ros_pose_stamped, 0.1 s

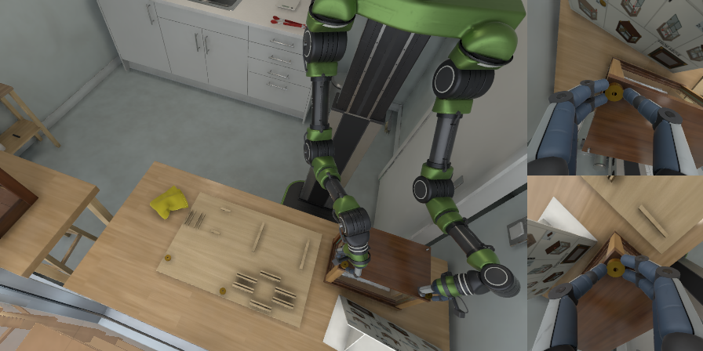R 605 98 1069, 0 0 -100, -70 -72 0, 19, tips 0 -19 145, 12 16 146, -12 17 146. L 602 388 1070, 0 1 -100, 27 -96 -1, 20, tips 0 19 145, 12 -17 146, -12 -17 146. Base. Camera 983 -137 2038, -53 -14 -83, -34 94 6
right_pose: {position: {x: 0.6053, y: 0.0976, z: 1.0691}, orientation: {x: -0.927, y: 0.376, z: 0.002, w: 0.002}}
right_gripper: {position: 0.0189}
right_thumb: {thumb_x: 0.0000, thumb_y: -0.0194, thumb_z: 0.1451}
right_index: {index_x: 0.0115, index_y: 0.0162, index_z: 0.1461}
right_middle: {middle_x: -0.0115, middle_y: 0.0169, middle_z: 0.1458}
left_pose: {position: {x: 0.6019, y: 0.3882, z: 1.0696}, orientation: {x: -0.990, y: -0.139, z: -0.003, w: 0.005}}
left_gripper: {position: 0.0196}
left_thumb: {thumb_x: 0.0000, thumb_y: 0.0195, thumb_z: 0.1448}
left_index: {index_x: 0.0115, index_y: -0.0172, index_z: 0.1457}
left_middle: {middle_x: -0.0115, middle_y: -0.0173, middle_z: 0.1460}
base: {forward: 0.0000, left: 0.0000, turn_left: 0.000}

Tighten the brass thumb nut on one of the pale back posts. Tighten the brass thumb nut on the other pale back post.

right_pose: {position: {x: 0.6044, y: 0.0981, z: 1.0693}, orientation: {x: -0.949, y: 0.314, z: 0.002, w: 0.001}}
right_gripper: {position: 0.0226}
right_thumb: {thumb_x: 0.0000, thumb_y: -0.0214, thumb_z: 0.1441}
right_index: {index_x: 0.0115, index_y: 0.0183, index_z: 0.1458}
right_middle: {middle_x: -0.0115, middle_y: 0.0191, middle_z: 0.1455}
left_pose: {position: {x: 0.6020, y: 0.3890, z: 1.0695}, orientation: {x: -0.980, y: -0.199, z: -0.002, w: 0.004}}
left_gripper: {position: 0.0249}
left_thumb: {thumb_x: 0.0000, thumb_y: 0.0225, thumb_z: 0.1448}
left_index: {index_x: 0.0115, index_y: -0.0202, index_z: 0.1458}
left_middle: {middle_x: -0.0115, middle_y: -0.0197, middle_z: 0.1457}
base: {forward: 0.0000, left: 0.0002, turn_left: 0.000}
